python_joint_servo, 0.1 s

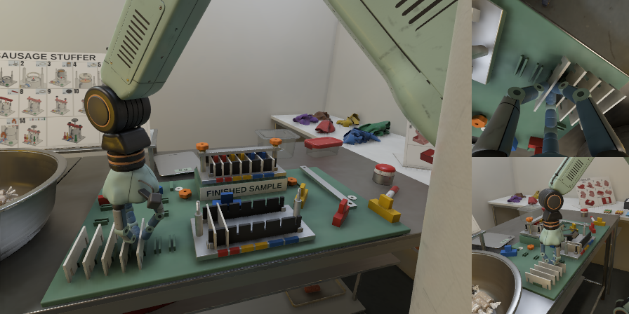R joints -37 28 106 -8 40 -40, 372 293 912, 0 0 -100, 12 99 0, 3, tips 0 -11 147, 7 5 147, -7 5 147. Torso joints 275. Base. Camera -62 267 1225, 86 -36 -35, -38 -92 2
arm.servo_j([-0.649, 0.496, 1.847, -0.138, 0.690, -0.697])
arm.gripper.move(0.003)
arm.move_thumb(0.000, -0.011, 0.147)
arm.move_index(0.007, 0.005, 0.147)
arm.move_middle(-0.007, 0.005, 0.147)
torso.move(0.275)
base.move(0.000, 0.000, 0.000)

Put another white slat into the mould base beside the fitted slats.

arm.servo_j([-0.650, 0.493, 1.847, -0.137, 0.694, -0.697])
arm.gripper.move(0.000)
arm.move_thumb(0.000, 0.000, 0.142)
arm.move_index(-0.003, -0.003, 0.141)
arm.move_middle(0.001, 0.000, 0.141)
